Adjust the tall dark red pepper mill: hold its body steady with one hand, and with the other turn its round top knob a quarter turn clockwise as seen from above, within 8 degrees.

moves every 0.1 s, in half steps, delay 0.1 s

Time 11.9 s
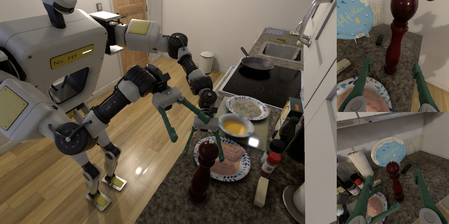C539 R523600353558531425420501440124e430611352 L538639356485542410401500516124e516580489

R472488523500492500500e484510479 L507484533
R484494513499496498500e492502484 L503492519
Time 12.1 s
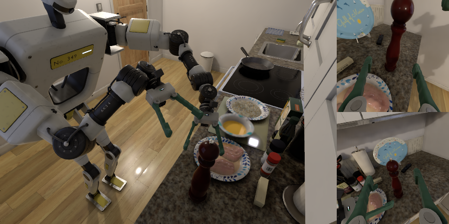C539 R519598356560531427423501437124e428614351 L539637361485542410401500516124e518578495

Re497500492
R500500500 L501500502
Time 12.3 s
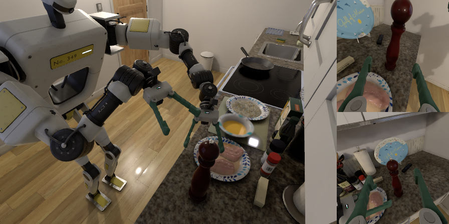C539 R518598357561531427423501436124e427614349 L539636362485542410401500517124e518577498

hold
hold
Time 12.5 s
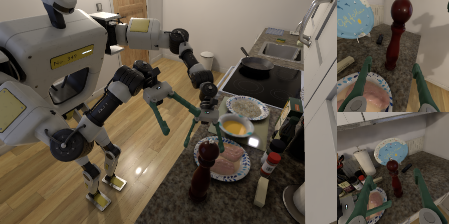C539 R518598357561531427423501436124e427614348 L540636362484542411401499517124e518577498

hold
hold
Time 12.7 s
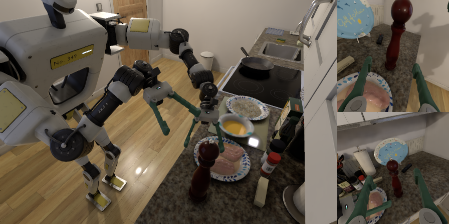C539 R518598357561531427423501436124e427614349 L540636362484542411401499517124e518577498

hold
hold
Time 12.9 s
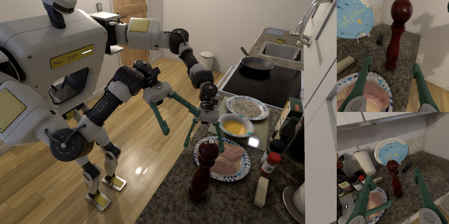C539 R518598357561531427423501436124e427614349 L540636362484542411401499517124e518577498

hold
hold
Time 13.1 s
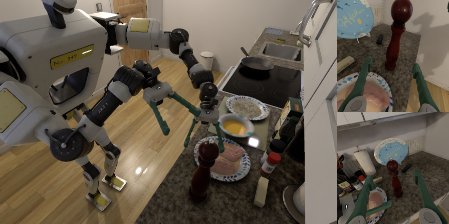C539 R518598357561531427423501436124e427614349 L540636362484542411401499517124e518577498

done
